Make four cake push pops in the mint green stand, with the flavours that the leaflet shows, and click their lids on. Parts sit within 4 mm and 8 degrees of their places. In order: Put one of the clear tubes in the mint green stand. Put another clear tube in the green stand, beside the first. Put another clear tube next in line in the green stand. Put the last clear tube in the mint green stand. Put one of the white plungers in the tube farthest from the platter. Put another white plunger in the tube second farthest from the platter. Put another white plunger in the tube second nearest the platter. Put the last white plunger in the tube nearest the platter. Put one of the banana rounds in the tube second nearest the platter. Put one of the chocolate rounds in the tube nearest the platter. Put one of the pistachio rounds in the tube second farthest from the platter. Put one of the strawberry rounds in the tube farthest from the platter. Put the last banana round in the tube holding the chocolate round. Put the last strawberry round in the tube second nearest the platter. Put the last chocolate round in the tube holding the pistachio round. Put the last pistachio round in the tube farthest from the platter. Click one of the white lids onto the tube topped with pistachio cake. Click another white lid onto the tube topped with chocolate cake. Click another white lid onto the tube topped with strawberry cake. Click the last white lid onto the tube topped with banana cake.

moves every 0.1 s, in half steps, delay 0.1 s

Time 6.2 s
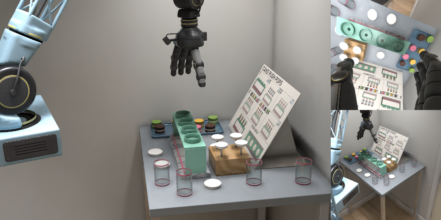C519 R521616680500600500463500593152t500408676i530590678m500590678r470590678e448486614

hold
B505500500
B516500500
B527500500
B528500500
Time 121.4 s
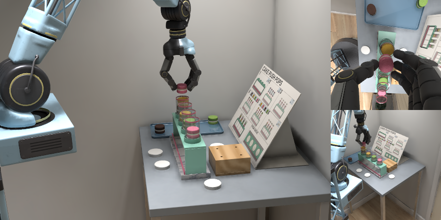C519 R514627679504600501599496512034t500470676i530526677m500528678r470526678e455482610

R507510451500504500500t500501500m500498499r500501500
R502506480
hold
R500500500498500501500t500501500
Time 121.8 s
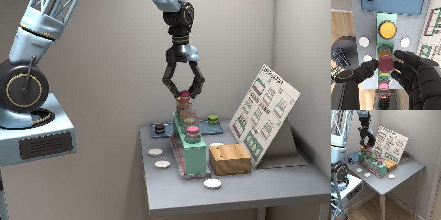C519 R515629673504600501599496511035t500470676i530527678m500528678r470527678e455481608

hold
hold
R500510500m500497500
R500520500
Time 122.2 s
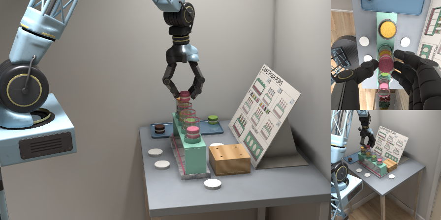C519 R515629673504600500599496511035t500470676i530527678m500528678r470527678e455482608

R500526500
R502522499m500498499
R500520500t500501500m500499500
R500518500t500499500m500501500
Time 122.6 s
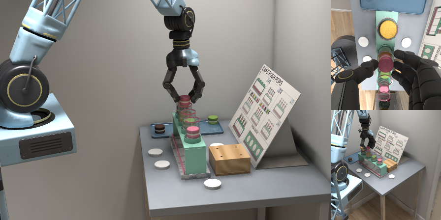C519 R515633673504600500599496511035t500470676i530527678m500528678r470527678e458484610

Ri500501500r500501500
Rt500499500i500502500m500501500r500502500
Rt500498500m500501500
R500500500t500496500i500504500m500503500r500504500
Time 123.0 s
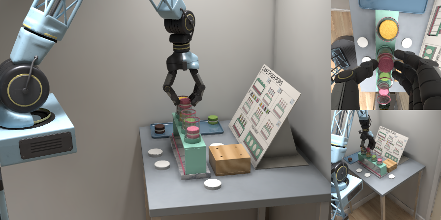C519 R515635673504600500599496511038t500468676i530528678m500530679r470528678e458484610

Rt500496500m500504500r500504500
Ri500503500
Ri500502500r500502500
Rm500500499
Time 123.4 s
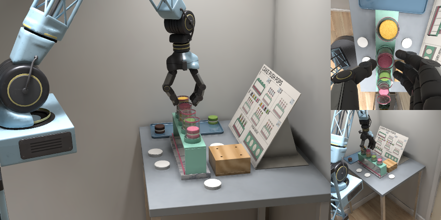C519 R515635673504600500599496511045t500465676i530531678m500533679r470532678e458484610

Ri500501500r500501500
R500496500t500498499i500503500m500502499r500503500
R500490500t500496499i500505500m500504500r500505500
R500480500
R499468498
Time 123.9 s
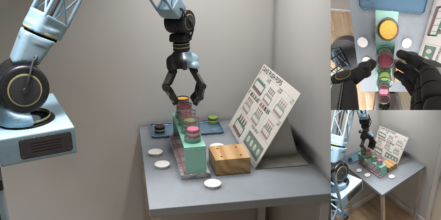C519 R515633673504600500599496511051t500462676i530536678m500536678r470536678e458483610

R500462504500496500500t500499500
R498460516500490500500
R495472544500476500500
R491488576500458500500
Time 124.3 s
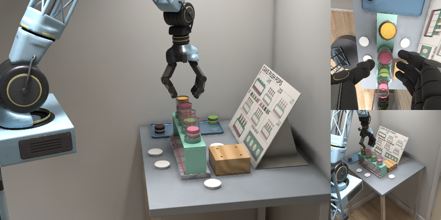C519 R514626676504600501598496518052t500461676i530537678m500537678r470537678e455482609

R484512600498440501500
R480536615500432500500
R471558617500430500500
R460576610500434500500e558564564
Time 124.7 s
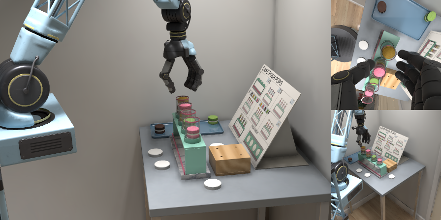C519 R511630695503600502584496554052t500461676i530537678m500537678r470537678e463490619

R449592600500438500500e553568569
R442608588503446501500
R435616578503450501500
R432620570502456499500
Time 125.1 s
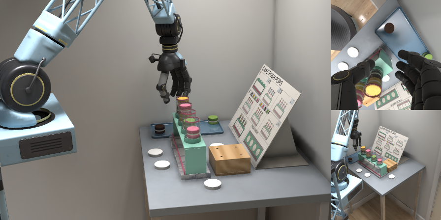C519 R501649715501600502556497583052t500461676i530537678m500537678r470537678e473505634

R440606558502462499500
R453582542502472499500
R473548523504482498500
R488520507
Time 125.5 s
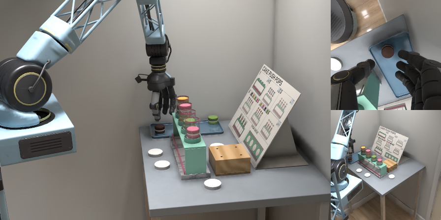C519 R489669726501600503533497594052t500461676i530537678m500537678r470537678e475516646

hold
hold
R500500500
R500502500
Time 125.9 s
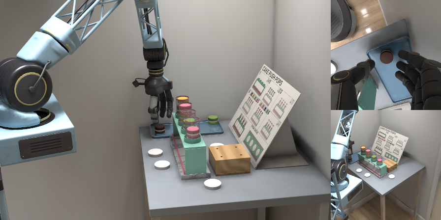C519 R489670726501600504532496595052t500461676i530537678m500537678r470537678e475516646

R502514504
R502528506
R501540506
R502544504t500501500i500499500m500498500r500499500
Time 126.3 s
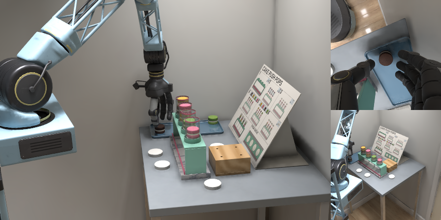C519 R489675727501600504532496595052t500461676i530537678m500537678r470537678e475519648

R500538500t500505500i500495500m500495500r500495500
R500528500t500508500i500492500r500492500
R500512500t500505500i500496500m500495500r500495500
R499504498t500504500i500496500m500495500r500495500
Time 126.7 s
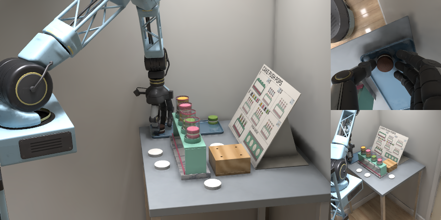C519 R489681727501600504532496595041t500467676i530531678m500531678r470531678e476523651

Rt500504500i500496500m500495500r500496500
Rt500502500i500499500m500499500r500499500
Rt500505499i500499500r500499500
Rm500499499
